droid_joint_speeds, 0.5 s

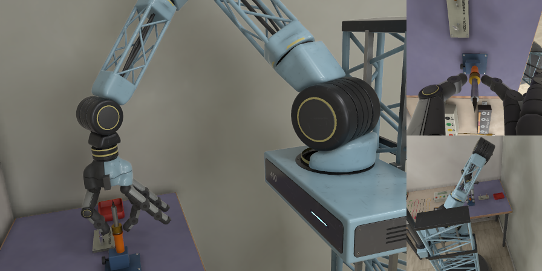R joints 63 41 52 126 -55 39 -149, 541 -182 124, 1 0 -100, -100 5 -1, 30, tips 0 -28 176, 30 125 157, 0 26 178, -30 122 160. Torso joints 544. Camera 487 708 591, -19 -94 -29, -97 22 -7

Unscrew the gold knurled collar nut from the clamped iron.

[-0.32, -0.19, -0.43, 0.00, 0.43, -0.23, 1.52, 0.80, 0.000, 0.000, 0.000, 0.000, 0.000, 0.000, 0.000, 0.000, 0.000, 0.000, 0.003, -0.003, 0.000]
